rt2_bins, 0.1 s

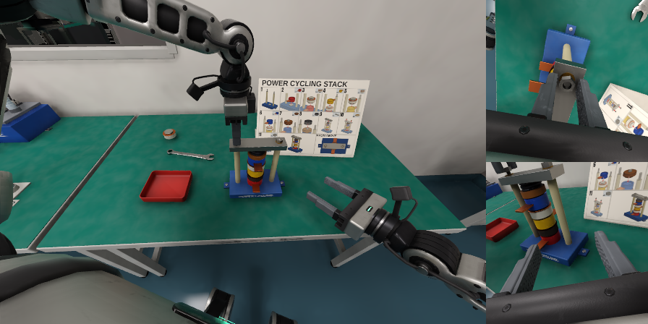R 413 -98 134, 57 80 -18, 82 -58 0, 68. L 449 147 222, 0 0 -100, 93 36 0, 25. Base. Head 17 46. Camera 117 24 490, 66 21 -72, 30 -95 0

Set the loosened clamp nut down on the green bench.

0 128 128 128 128 128 128 97 128 128 128 128 128 124 183 128 128 128 128 128
